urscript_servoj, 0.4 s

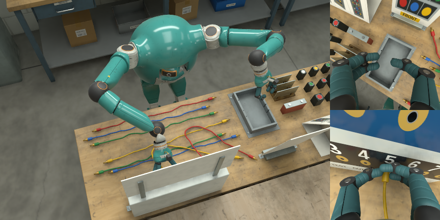R joints 134 68 -113 99 -129 48 -20, 721 -222 974, 81 -4 -59, 12 -97 23, 2, tips 0 -12 131, 12 -2 127, -12 16 131. L joints 113 85 -50 110 -96 115 -20, 510 345 1093, 35 31 -89, 42 -89 -15, 22, tips 0 20 130, 12 -19 131, -12 -19 131. Torso joints 386. Base. Camera 1145 -379 2390, -47 16 -87, 31 95 0
servoj([2.3442, 1.1867, -1.9641, 1.7315, -2.2564, 0.8358, -0.3416]) # right
rq_move(251) # right
set_thumb([0.000, -0.012, 0.131]) # right
set_index([0.012, -0.002, 0.127]) # right
set_middle([-0.012, 0.016, 0.131]) # right
servoj([1.9713, 1.4798, -0.8646, 1.9181, -1.6816, 2.0118, -0.3555]) # left
rq_move(211) # left
set_thumb([0.000, 0.020, 0.130]) # left
set_index([0.012, -0.019, 0.131]) # left
set_middle([-0.012, -0.019, 0.131]) # left
set_torso([0.386])
set_base([0.000, 0.000, 0.0000])

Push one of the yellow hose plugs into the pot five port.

servoj([2.3857, 1.2315, -2.0076, 1.8249, -2.2623, 0.8332, -0.4092]) # right
rq_move(215) # right
set_thumb([0.000, -0.019, 0.130]) # right
set_index([0.012, 0.016, 0.130]) # right
set_middle([-0.012, 0.021, 0.130]) # right
servoj([1.9702, 1.4795, -0.8653, 1.9177, -1.6823, 2.0106, -0.3558]) # left
rq_move(210) # left
set_index([0.012, -0.019, 0.130]) # left
set_middle([-0.012, -0.020, 0.130]) # left
set_base([0.000, 0.000, -0.0004])
